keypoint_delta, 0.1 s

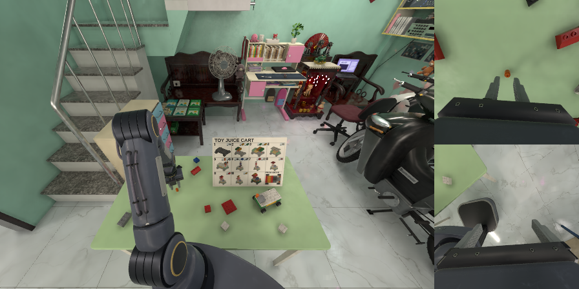R 504 489 -33, 0 100 1, 87 1 -50, 110. L -236 730 444, 0 100 0, 94 0 33, 30. Base. Camera 1504, 0 68 74, 100 0 0

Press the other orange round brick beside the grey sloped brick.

R500500500 L500500501501500499501500499 B500500500
